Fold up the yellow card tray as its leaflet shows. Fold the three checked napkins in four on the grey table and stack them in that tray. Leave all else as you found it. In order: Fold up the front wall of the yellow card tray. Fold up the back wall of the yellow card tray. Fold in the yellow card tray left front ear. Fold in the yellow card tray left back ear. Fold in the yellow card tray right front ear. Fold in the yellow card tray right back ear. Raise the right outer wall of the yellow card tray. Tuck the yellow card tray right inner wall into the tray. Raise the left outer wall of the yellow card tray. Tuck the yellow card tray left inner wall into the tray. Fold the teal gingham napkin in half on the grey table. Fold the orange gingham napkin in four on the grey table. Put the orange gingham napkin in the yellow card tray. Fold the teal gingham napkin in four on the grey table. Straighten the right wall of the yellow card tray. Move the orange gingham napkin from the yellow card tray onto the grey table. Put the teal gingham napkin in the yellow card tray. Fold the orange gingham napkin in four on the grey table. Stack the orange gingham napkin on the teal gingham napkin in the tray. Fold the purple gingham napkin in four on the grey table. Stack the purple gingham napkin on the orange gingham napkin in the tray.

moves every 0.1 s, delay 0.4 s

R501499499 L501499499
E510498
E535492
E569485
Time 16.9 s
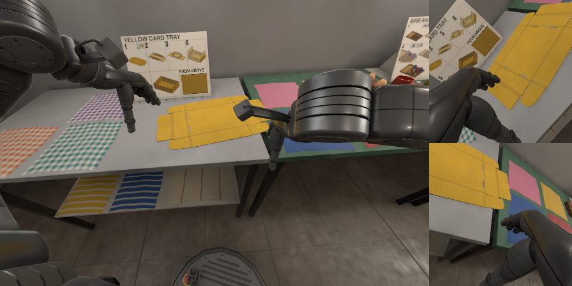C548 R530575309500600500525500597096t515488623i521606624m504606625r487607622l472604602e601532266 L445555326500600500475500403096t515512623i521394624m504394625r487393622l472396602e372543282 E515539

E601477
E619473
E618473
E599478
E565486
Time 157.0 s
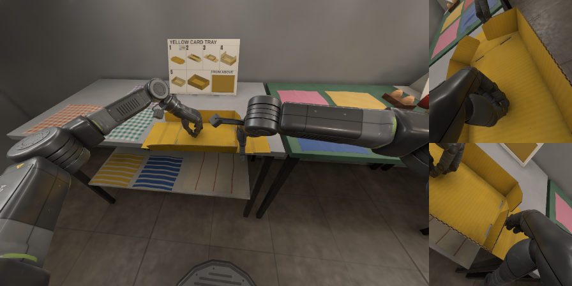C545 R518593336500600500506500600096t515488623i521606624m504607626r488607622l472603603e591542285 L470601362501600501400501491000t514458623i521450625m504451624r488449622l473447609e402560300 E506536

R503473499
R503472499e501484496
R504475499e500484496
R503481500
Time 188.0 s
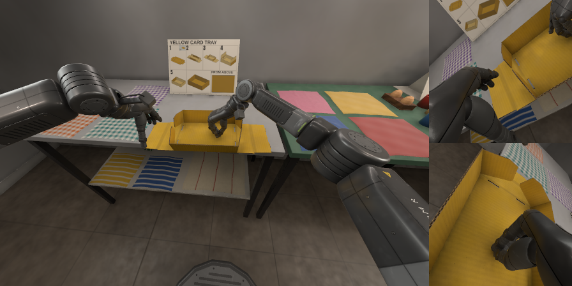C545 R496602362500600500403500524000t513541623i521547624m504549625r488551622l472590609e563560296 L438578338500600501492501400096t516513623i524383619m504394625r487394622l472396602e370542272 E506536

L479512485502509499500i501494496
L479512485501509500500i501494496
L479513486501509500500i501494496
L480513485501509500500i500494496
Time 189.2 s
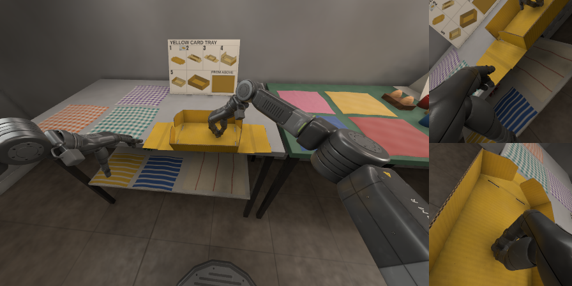C545 R496602362500600500403500524000t512541623i521547624m504549625r488551622l472590609e563560296 L415593321504600508458509410096t515513623i525371611m504394625r487394622l472396602e356553233 E506536

L510528500505498497500i500495495
L510527500505498498500i501495495
L510527500505497498500i501495495
L510527500505497497500i501495494
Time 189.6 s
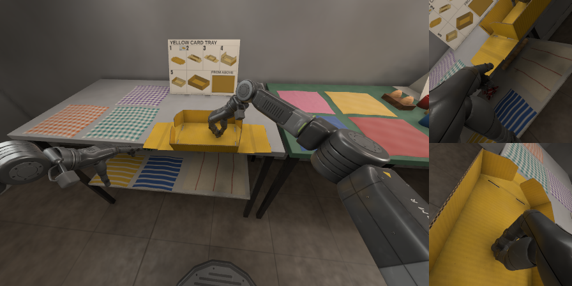C545 R496602362500600500403500524000t512541623i521547624m504549625r488551622l472590609e563560296 L412601319506599512454513412096t515513623i526365607m504394625r487394622l472396602e356555227 E506536

L509526500505498497500
L506516500i500495494
hold
Li501496494
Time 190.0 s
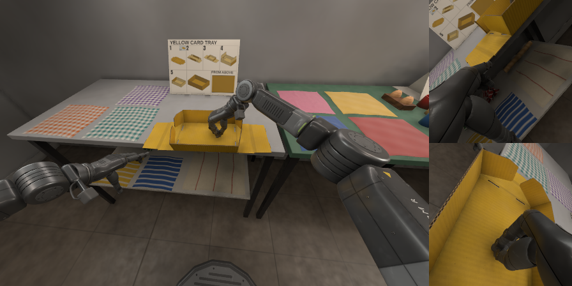C545 R496602362500600500403500524000t512541623i521547624m504549625r488551622l472590609e563560296 L416613319509598520458522412096t515513623i526361603m504394625r487394622l472396602e356554227 E506536

hold
hold
L503502502500499500500i500497496
L507505502500497500500
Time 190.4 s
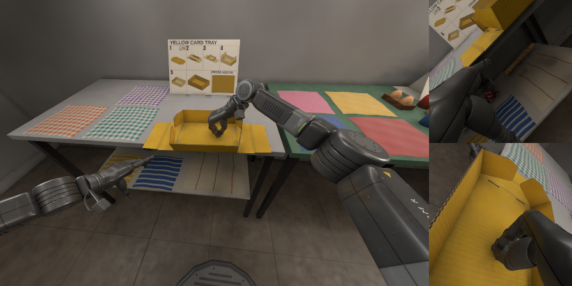C545 R496602362500600500403500524000t512541623i521547624m504549625r488551622l472590609e563560296 L419620319511596525460527412096t515513623i526356597m504394625r487394622l472396602e356555229 E506536

L513508503500495500500i500497496
L516510505500494500500i500499498
L517510509501494500500
L516508512501495500500
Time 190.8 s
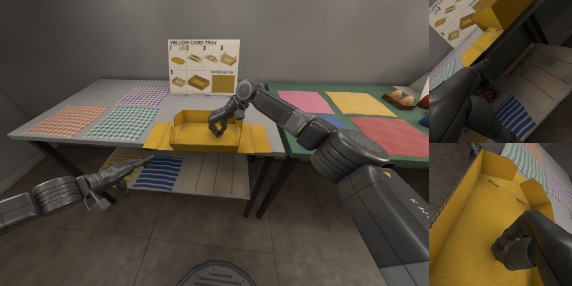C545 R496602362500600500403500524000t512541623i521547624m504549625r488551622l472590609e563560296 L419620319511596525460527412096t516513623i527357598m504394625r487394622l472396602e356555229 E506536

L512505517i500497496
L508502519
L505500517
L504500512i500499498
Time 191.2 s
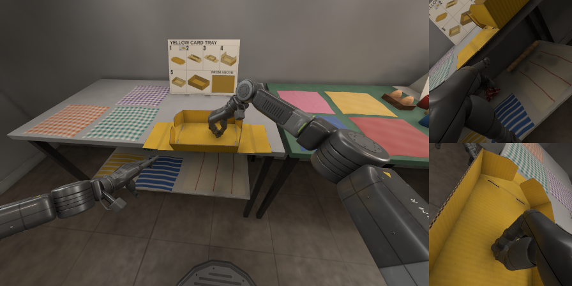C545 R496602362500600500403500524000t512541623i521547624m504549625r488551622l472590609e563560296 L424624321509596526467528410096t516513623i527356597m504394625r487394622l472396602e357555238 E506536

L502500507
hold
hold
Li501497496
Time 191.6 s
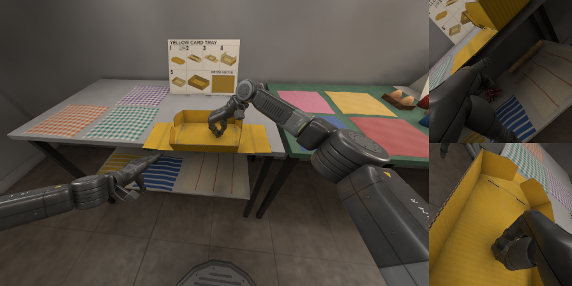C545 R496602362500600500403500524000t512541623i521547624m504549625r488551622l472590609e563560296 L428625326509596527470528409096t516513623i527355595m504394625r487394622l472396602e359554248 E506536

hold
L501498501
L503494500
L502491500i500499498
L500491500
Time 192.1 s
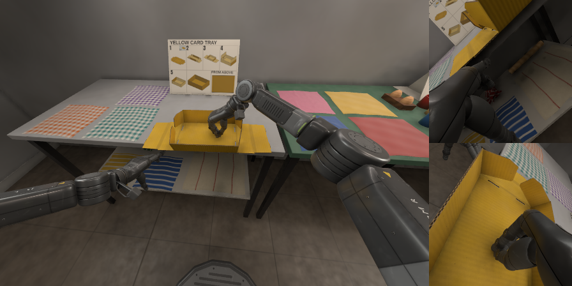C545 R496602362500600500403500524000t512541623i521547624m504549625r488551622l472590609e563560296 L428625329509596527470528409096t516513623i526357597m504394625r487394622l472396602e359554250 E506536

L498491501
L498490501
L499489501i500497496
L500489501i500496494
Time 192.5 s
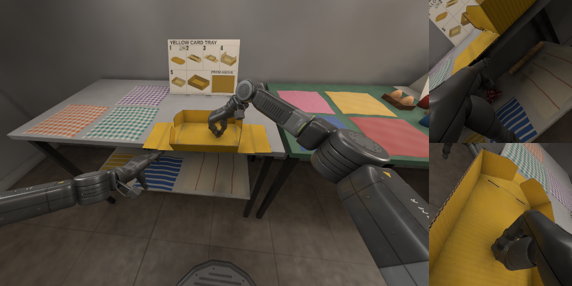C545 R496602362500600500403500524000t512541623i521547624m504549625r488551622l472590609e563560296 L429624329509596527470528409096t516513623i527355595m504394625r487394622l472396602e359554249 E506536

L501488501
L501488501
L502488501500500500500
L504488502i499496494
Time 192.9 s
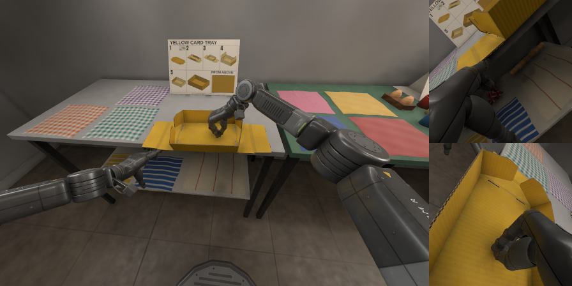C545 R496602362500600500403500524000t512541623i521547624m504549625r488551622l472590609e563560296 L428620329509596527470528409096t516513623i527357598m504394625r487394622l472396602e358554247 E506536

L505487503
L506488503
L505490502i501496494
Li503496494
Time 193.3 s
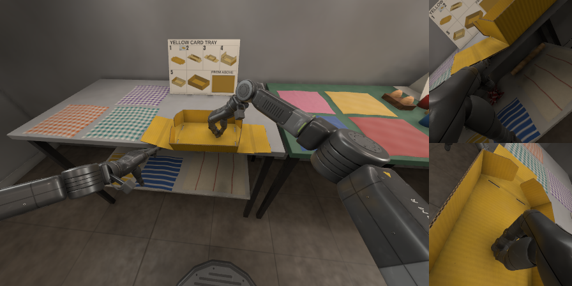C545 R496602362500600500403500524000t512542623i521547625m504549625r488551622l472590609e563560296 L428616329509596526470527409096t516513623i527357598m504394625r487394622l472396602e358554246 E506536

Li504496494
Li504496494
Li504496494
hold
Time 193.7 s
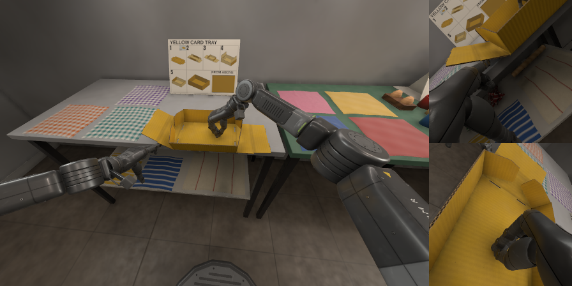C545 R496602362500600500403500524000t512542623i521547625m504550625r488551622l472590609e563560296 L430612329509596526469527409096t516513623i525357598m504394625r487394622l472396602e359553247 E506536

L504496501
L506493502i502496494
L508491501i501496494
L508491500i499495494
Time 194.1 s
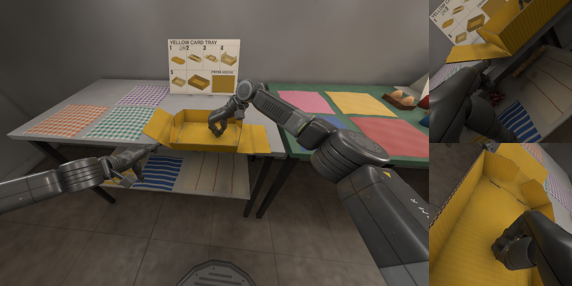C545 R496602362500600501403500524000t512542623i521547625m504550625r488551622l472590609e563560296 L430611330509596526470528409096t516513623i527358599m504394625r487394622l472396602e359553247 E506536

L508492500i498495494
L508493500i498495494
L508493500i500496494
L509493500i502496494
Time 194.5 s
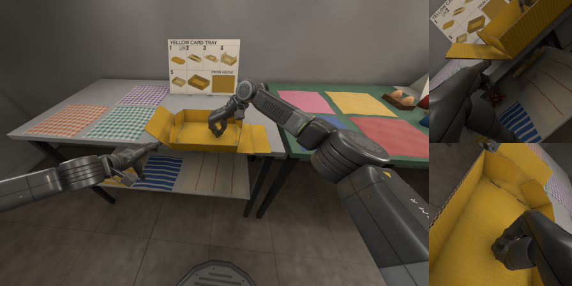C545 R496602362500600501403500524000t512542623i521547625m504550625r488551622l472590609e563560296 L431610330509596526470528409096t516513623i528358599m504394625r487394622l472396602e359552248 E506536

L509494500i506496494
L510495499i509496494
L510496499i511497494
L510496500i511497494
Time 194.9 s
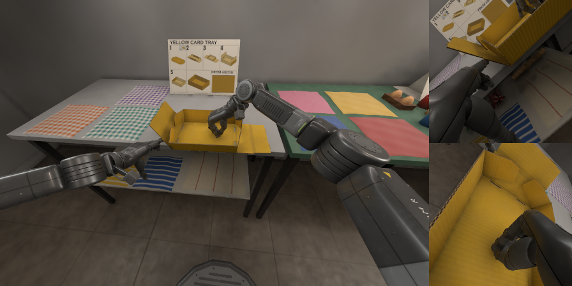C545 R496602362500600501403500524000t512542623i521547625m504550625r488551622l472590609e563560296 L434608330509596526470528409096t516513623i524355595m504394625r487394622l472396602e359552250 E506536

L510497500i508497494
L511498499i503496494
L511499499i499496494
L511499499i496496493
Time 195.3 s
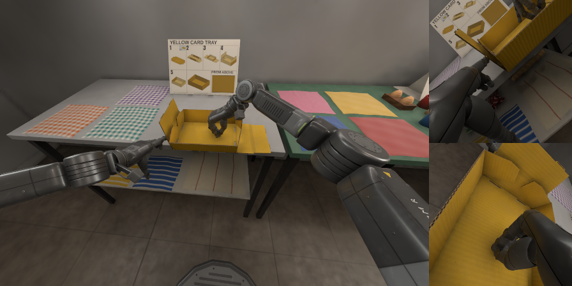C545 R496602362500600501403500524000t512542623i521547625m504550625r488551622l472590609e563560296 L437606330509596526470528409096t516513623i527354594m504394625r487394622l472396602e360551253 E506536

Li496497495
L505500500i499502501
Li503508510
Li509510512
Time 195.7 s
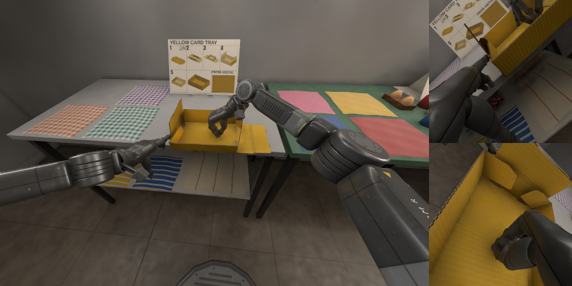C545 R496602362500600501403500524000t512542623i521547625m504550625r488551622l472590609e564560296 L441605329509596526471528408096t516513623i529352591m504394625r487394622l472396602e362550256 E506536

L501502499i511507509
L499504498i511506508
L495505498i511506507
L491506498i511508508
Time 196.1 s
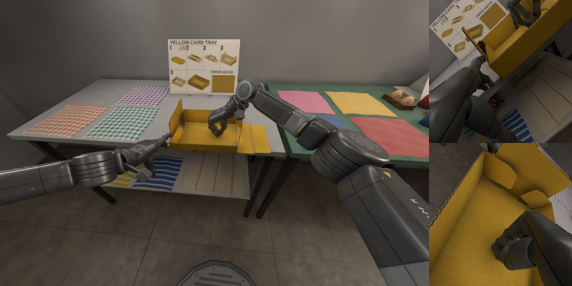C545 R496602362500600501403500524000t512542623i521547625m504550625r488551622l472590609e563560296 L442604330509596527471529409096t516513623i522352590m504394625r487394622l472396602e362550258 E506536

L489506498i508512512
L489507498i503511512
L489509498i497511512
L488511499i491510512
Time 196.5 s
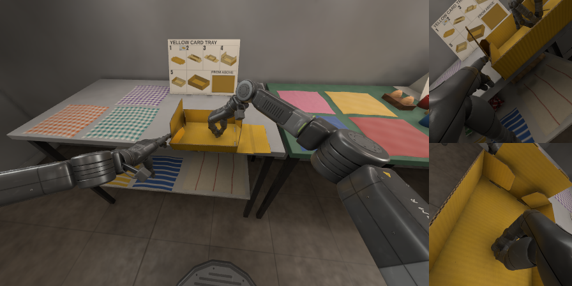C545 R496602362500600500403500524000t512542623i521547625m504550625r488551622l472590609e563560296 L441604330510596528471529409096t516513623i528353592m504394625r487394622l472396602e362551256 E506536

L488512499i488510511
L489514500i489511511
L491510501i494504503
L492509500i502497497
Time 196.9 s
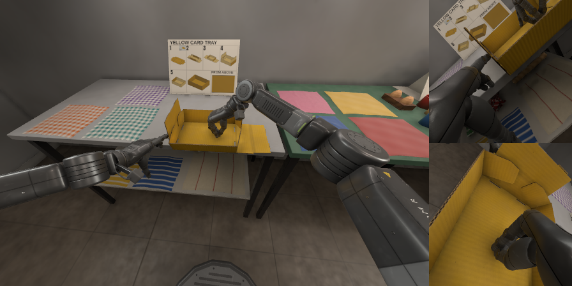C545 R496602362500600501403500524000t512542623i521548625m504550625r488551622l472590609e563560296 L438604330510595529471530409096t515513623i533353592m504394625r487394622l472396602e360552252 E506536

L493508500i507494495
L494507499i507494494
L495504496i505496496
L495502492
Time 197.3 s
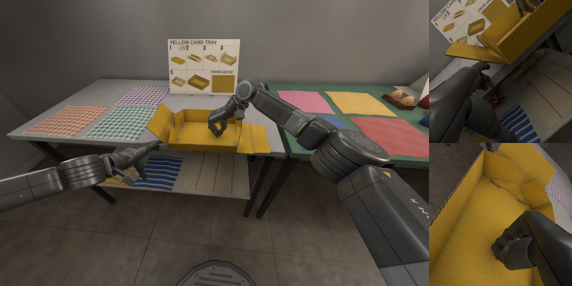C545 R496602362500600501403500524000t512542623i521547625m504550625r488551622l472590609e563560296 L433609330509596527470528409096t515513623i518364603m504394625r487394622l472396602e359553248 E506536

L493501488
L491501486
L489500484
L487499486499501501500
